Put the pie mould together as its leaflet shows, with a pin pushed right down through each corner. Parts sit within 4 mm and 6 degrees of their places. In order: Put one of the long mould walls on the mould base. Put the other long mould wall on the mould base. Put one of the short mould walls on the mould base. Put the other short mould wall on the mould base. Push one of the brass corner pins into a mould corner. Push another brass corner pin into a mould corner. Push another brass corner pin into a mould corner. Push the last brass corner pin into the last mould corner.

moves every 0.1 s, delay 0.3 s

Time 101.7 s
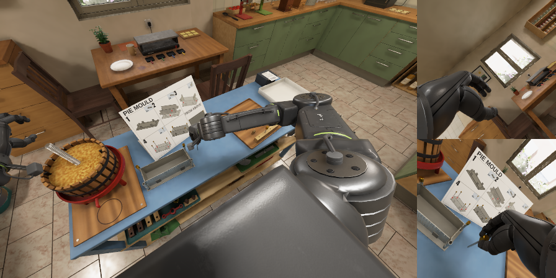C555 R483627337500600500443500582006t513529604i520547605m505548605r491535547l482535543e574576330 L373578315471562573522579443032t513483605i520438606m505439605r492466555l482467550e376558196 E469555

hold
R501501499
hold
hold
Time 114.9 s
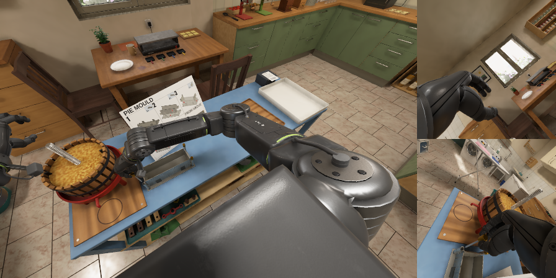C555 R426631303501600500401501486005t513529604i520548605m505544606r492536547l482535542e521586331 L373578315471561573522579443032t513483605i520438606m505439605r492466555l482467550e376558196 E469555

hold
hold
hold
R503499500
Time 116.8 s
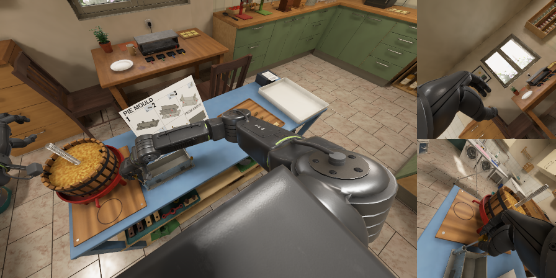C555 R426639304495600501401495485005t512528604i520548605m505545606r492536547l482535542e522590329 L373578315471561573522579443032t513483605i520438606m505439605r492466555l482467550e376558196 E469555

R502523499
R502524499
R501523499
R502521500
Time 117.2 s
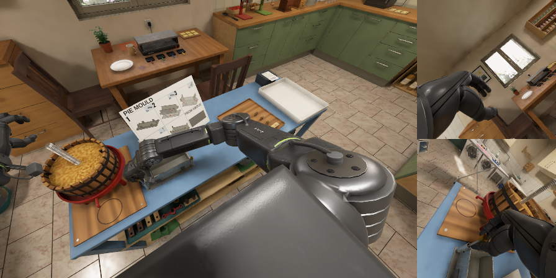C555 R426646304495600501401495485005t512528604i520548605m505545606r492536547l482535542e523593327 L373578315471561573522579443032t513483605i520438606m505439605r492466555l482467550e376558196 E469555

R502517500
R502511500
R501507499
R501503499
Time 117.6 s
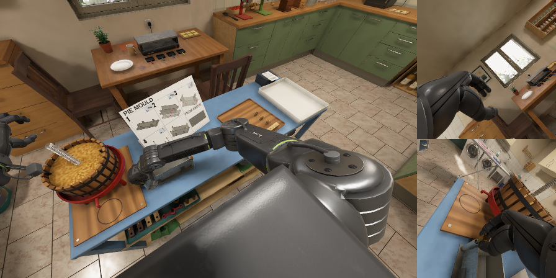C555 R426654304495600501401495485005t512528604i520548605m505545606r492536547l482535542e523597324 L373578315471561573522579443032t513483605i520438606m505439605r492466555l482467550e376558196 E469555

hold
R501500500
hold
hold
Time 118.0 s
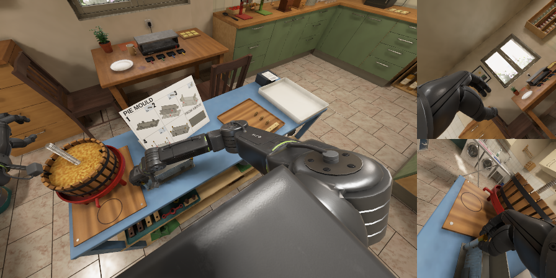C555 R426657304495600501401495485005t512528604i520548605m505545606r492536547l482535542e522598323 L373578315471561573522579443032t513483605i520438606m505439605r492466555l482467550e376558196 E469555

R501500500t501507498i499494498m500497499
R501501500t500502500i500498500m500499500
Rt500499500i500501500m500501500
R502499500t500499500i500502500m500502500
R503487500500501501500t500498500m500503500
R505472502500502503500t500498500i500502500m500503500e508491509
R511461507500506506500t500495500i500505500m500507500r500499501l500500501e520490513
R520457515499510510500t500490500i500511500m500515500
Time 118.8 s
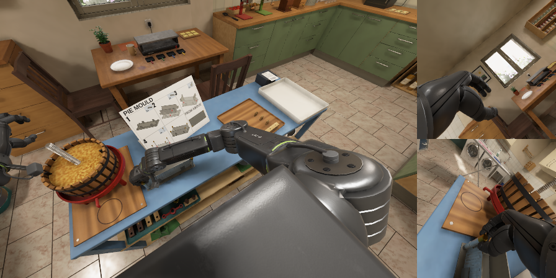C555 R426658304495600501401495485008t512527604i520550606m505545606r492536547l482535542e522598323 L373578315471561573522579443032t513483605i520438606m505439605r492466555l482467550e376558196 E469555

R532458525499514515500t500492500r500498505l500499503
R542460534499517519500r500499504l501498505
R550464541500518520500l500499504
R554468544501518520500r500499504l500500502
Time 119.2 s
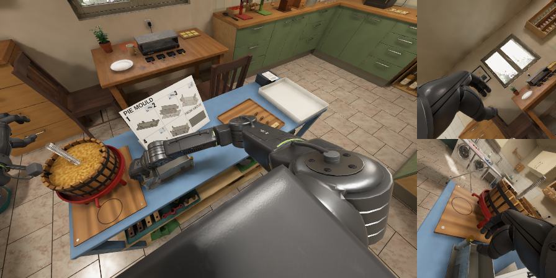C555 R430644308487599502401487494024t512520604i520557605m505556606r492535548l481535543e529596327 L373578315471561573522579443032t513483605i520438606m505439605r492466555l482467550e376558196 E469555

R556472546503517519500r500499504l500500501
R557475547504516518500l500500501
R557477547504516517500l501499503
R557478547505516516500
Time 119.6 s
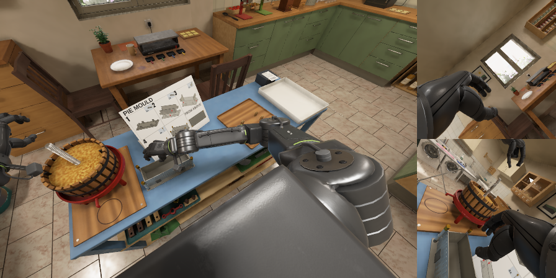C555 R446631322464593507408464514033t512517604i520562605m505562606r492534553l481534547e554596326 L373578315471561573522579443032t513483605i520438606m505439605r492466555l482467550e376558196 E469555

R557480547505515515500
R557483547506514514500
R555486546507514514500
R552489543507513512500
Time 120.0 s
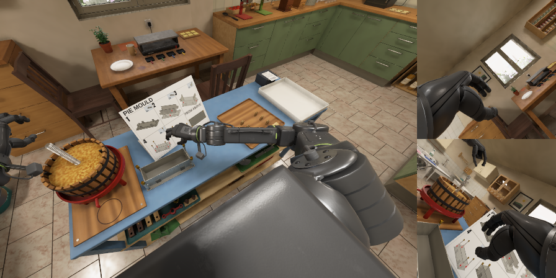C555 R462624337450585518420447528033t512517604i520562605m505562606r492533555l482533550e578593318 L373578315471561573522579443032t513483605i520438606m505439605r492466555l482467550e375558196 E469555

R546493538506511510500
R538495531505509508500
R527498523503507506500
R518499515503505503500
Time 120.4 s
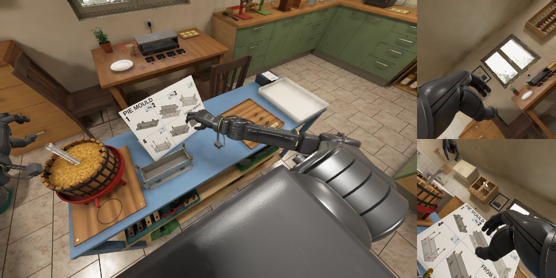C555 R483617356440573534437431535033t512516604i520562605m505562606r492533555l482533550e591593306 L373578315471561573522579443032t513483605i520438606m505439605r492466555l482467550e375558196 E469555

R510500507
R505500502501502501500
R502500500
hold
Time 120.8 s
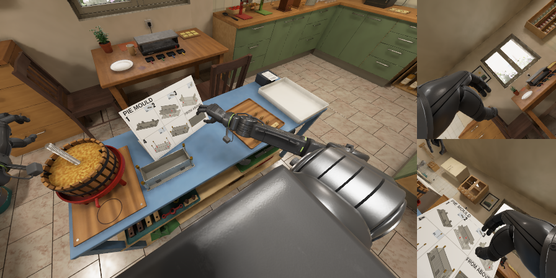C555 R491616363438567541444426537033t512516604i520562605m505562606r492533555l482533550e594596298 L373578315471561573522579443032t513483605i520438606m505439605r492466555l482467550e375558196 E469555

hold
hold
hold
R499499498
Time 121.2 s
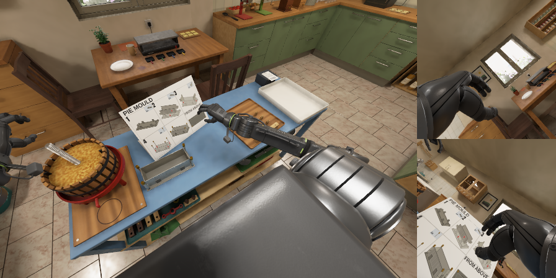C555 R492616364438566542445425537033t512516604i520562605m505562606r492533555l482533550e594597297 L373578315471561573522579443032t513483605i520438606m505439605r492466555l482467550e375558196 E469555

hold
hold
hold
hold
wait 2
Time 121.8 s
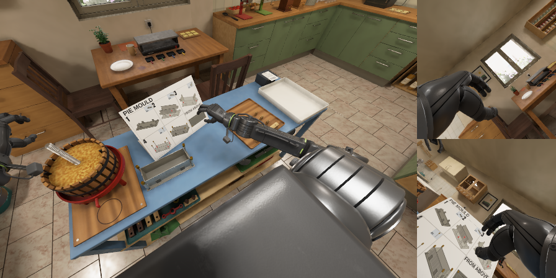C555 R492616364438566542445425537033t512516604i520562605m505562606r492533555l482533550e594597297 L373578315471561573522579443032t513483605i520438606m505439605r492466555l482467550e375558196 E469555

hold
hold
hold
hold
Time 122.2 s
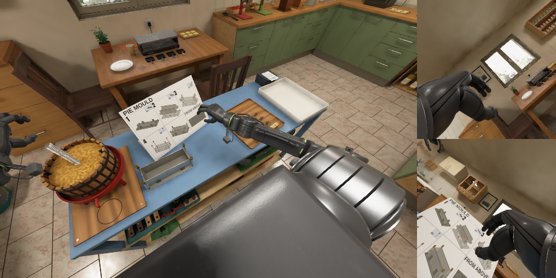C555 R492616364438566542445425537033t512516604i520562605m505562606r492533555l482533550e594597297 L373578315471561573522579443032t513483605i520438606m505439605r492466555l482467550e375558196 E469555

hold
hold
hold
hold
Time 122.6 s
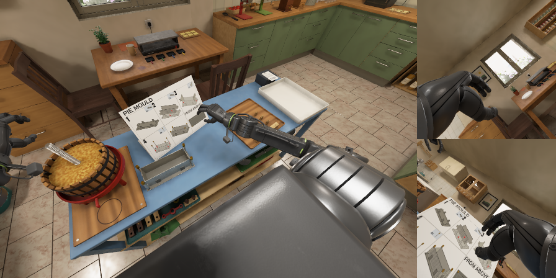C555 R492616364438566542445425537033t512516604i520562605m505562606r492533555l482533550e594597297 L373578315471561573522579443032t513483605i520438606m505439605r492466555l482467550e375558196 E469555

done
